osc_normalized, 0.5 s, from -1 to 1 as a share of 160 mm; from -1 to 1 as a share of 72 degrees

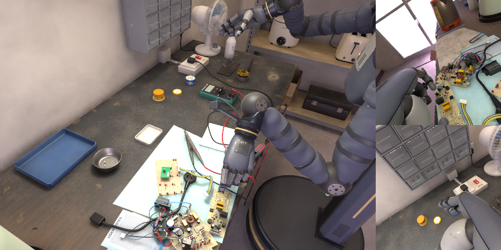R 554 -20 1066, 43 70 -57, 75 -63 -21, 96, tips 15 -12 123, 21 106 124, 4 106 125, -13 107 122, -28 104 102. L 360 444 838, 13 18 -98, 25 -96 -15, 35, tips 15 -13 111, 15 -82 113, 6 -44 74, -10 -40 66, -21 -39 60. Camera 269 852 1383, 34 -68 -65, -88 -48 4

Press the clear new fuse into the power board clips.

[0.000, 0.000, 0.000, 0.000, 0.000, 0.000, -1.00, 0.000, 0.000, 0.000, 0.000, 0.000, 0.000, 0.000, 0.000, 0.000, 0.000, 0.000, 0.000, 0.000, 0.000, 0.000, 0.138, 0.305, 0.227, 0.153, -0.177, 0.000, 0.25, 0.000, 0.000, 0.000, 0.000, 0.000, 0.000, 0.000, 0.000, 0.000, 0.000, 0.000, 0.000, 0.000, 0.000, 0.000]
